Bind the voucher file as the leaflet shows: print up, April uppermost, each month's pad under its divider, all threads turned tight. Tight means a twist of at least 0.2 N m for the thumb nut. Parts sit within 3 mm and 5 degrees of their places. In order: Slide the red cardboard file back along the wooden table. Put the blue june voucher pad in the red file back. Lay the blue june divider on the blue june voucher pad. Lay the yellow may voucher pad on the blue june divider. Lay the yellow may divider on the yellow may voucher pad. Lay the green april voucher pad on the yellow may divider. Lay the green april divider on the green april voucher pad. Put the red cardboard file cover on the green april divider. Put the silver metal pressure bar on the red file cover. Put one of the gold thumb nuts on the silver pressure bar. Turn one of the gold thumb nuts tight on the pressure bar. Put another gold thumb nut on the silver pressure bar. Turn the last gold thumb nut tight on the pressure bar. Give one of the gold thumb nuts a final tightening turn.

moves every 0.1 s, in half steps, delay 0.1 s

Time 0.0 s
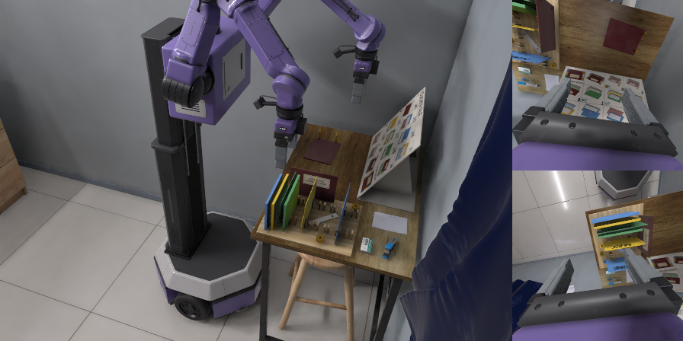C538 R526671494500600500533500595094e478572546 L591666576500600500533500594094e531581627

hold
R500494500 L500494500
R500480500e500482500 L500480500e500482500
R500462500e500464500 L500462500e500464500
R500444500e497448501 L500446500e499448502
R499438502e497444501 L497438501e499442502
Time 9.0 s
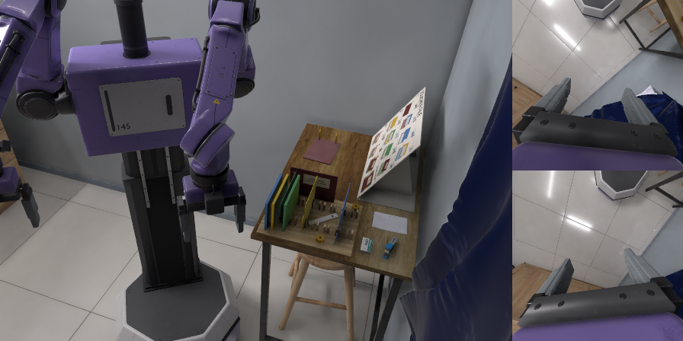C538 R383657407500600500596500529094e395558479 L488652404500600500596500529094e492567480

B500500586
B500500586
B500500585
B500500583
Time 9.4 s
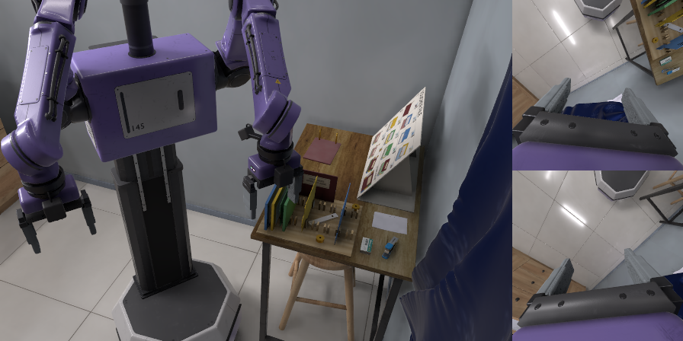C538 R415657400500600500585500553094e408558472 L517652424500600500585500552094e501567499

B500500582
B500500580
B500500577
B500500573
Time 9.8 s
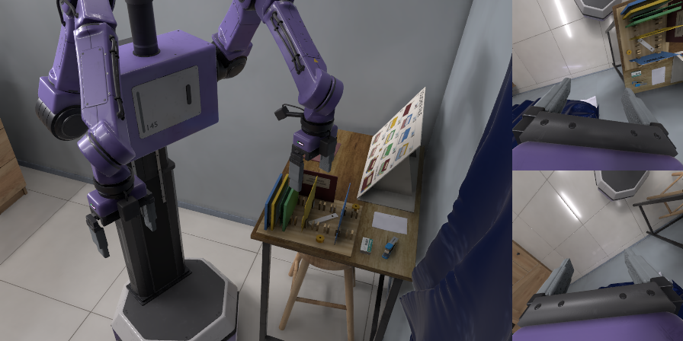C538 R446656401500600500570500572094e422558470 L539652449500600500570500571094e505567518

B500500569
B500500565
R498500499 B500500561
B500500556
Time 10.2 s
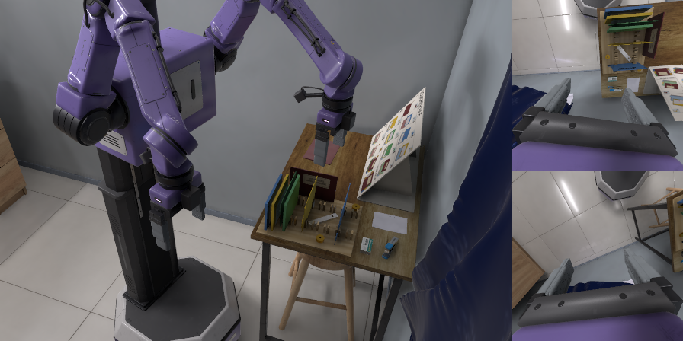C538 R470656408500600500554500584094e433558470 L552652474500600500554500584094e505567535

R498500499 B500500551
B500500545
B500500539
R498500499 L499498497 B500500533
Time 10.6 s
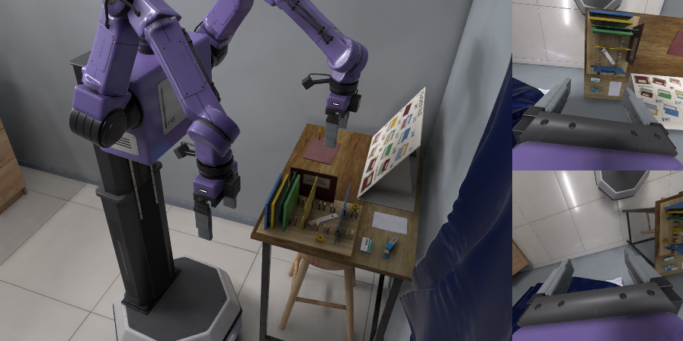C538 R487656416500600500540500591094e442558472 L558652493500600500541500591094e502567547

B500500527
R498500499 L499500497 B500500520
B500500514
R496500498 L499500497 B500500507
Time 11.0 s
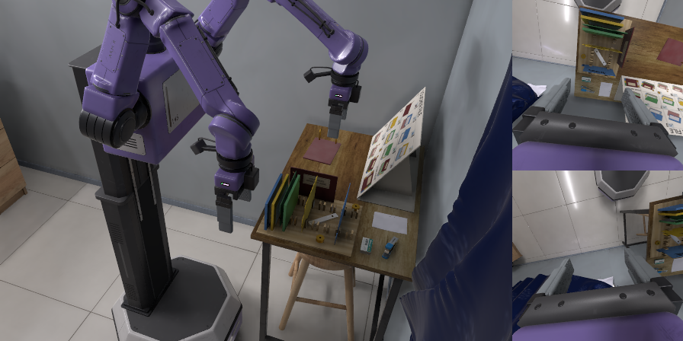C538 R495656420500600500533500594094e446558473 L560652503500600500534500594094e500567553

hold
hold
hold
hold
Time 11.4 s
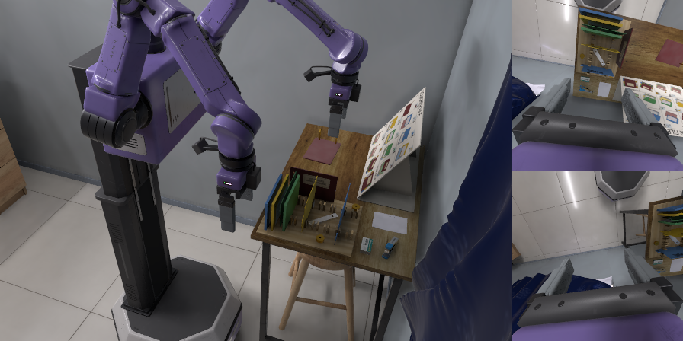C538 R496657421500600500533500594094e447558474 L560652504500600500533500594094e500567554

hold
R490512497500490500460 L502510517500494500500
R480526494500478500460 L505520537500488500500
R464548488500460500461 L511536565500478500500
R451564485500446500500 L515550587500470500500
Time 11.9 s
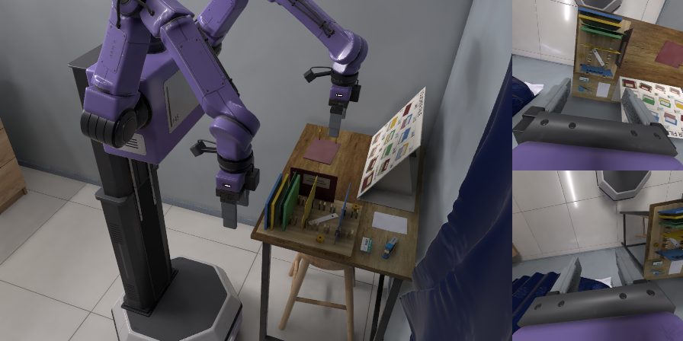C538 R494658420500600500529500596054e447558473 L561653506500600500531500595094e500567555

R438580481500430500500 L519564610500460500500
R430592479500420500500 L520572624500454500500
R423600475500414500500 L521578636500452500500
R420602476498412499500 L522580638500450500500
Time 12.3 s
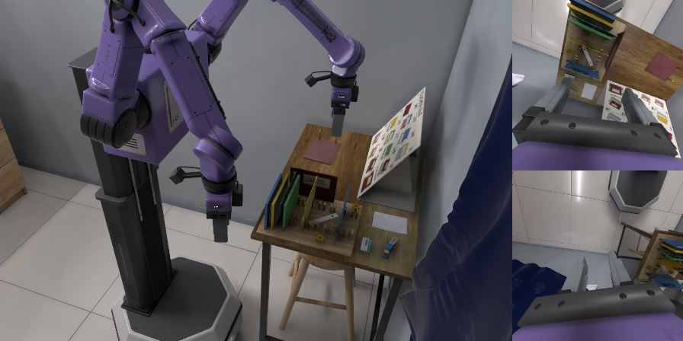C538 R486670417500600500494500600040e445556462 L563662521500600500512500599094e501566560

R422600477498414499500 L523580641500450500500
R427594479498418499500 L523582641500450500500
R436584480498428499500 L523582644503450499500
R446570483498438499500 L523582644503450499500
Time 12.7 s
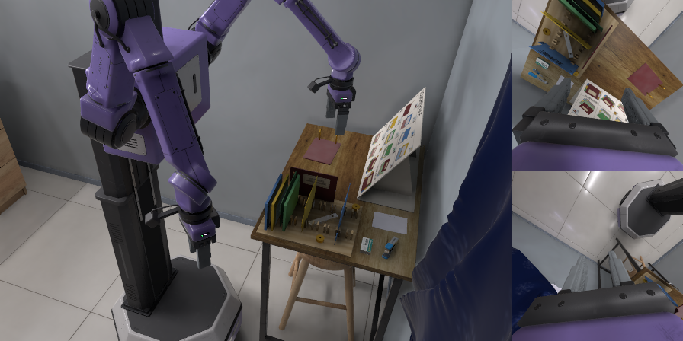C538 R475684414500600501454500589040e445558444 L567674541500600499487501599094e506568566

R457554486497452501500 L522582643503450499500
R468540492499466502500 L522582643500450500500
R481524497499480502500 L522582643500450500500
L523582644501450498500
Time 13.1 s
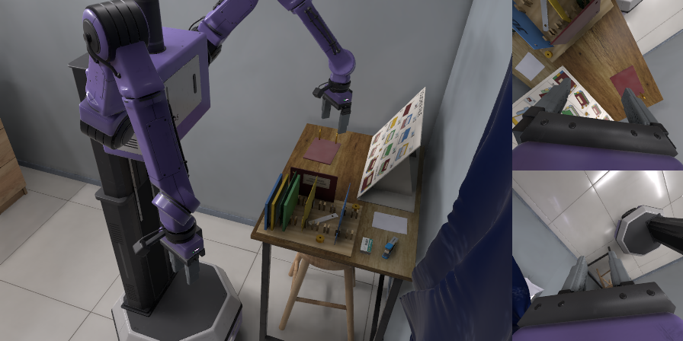C538 R466696411500600500426500567040e445562432 L571689566500600500457500590094e514573573

L523582644503450499500
L524580642503450499500
L524580642501450498500
L524580642501450498500
